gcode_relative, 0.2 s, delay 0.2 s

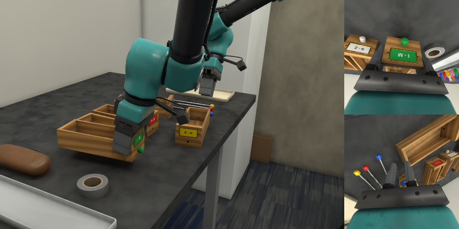R 726 -135 871, -14 41 -90, -28 86 43, 18. L 661 240 849, 22 11 -97, -41 91 1, 70. Camera 164 651 1163, 62 -69 -36, -74 -68 3

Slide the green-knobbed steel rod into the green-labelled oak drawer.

T1 G91 G1 X7.6 Y-32.7 Z-2.1 A-7.7 B-2.1 C0.2 S17.5
T2 G91 G1 X-0.3 Y0.6 Z-7.4 A0.0 B0.0 C0.0 S59.6
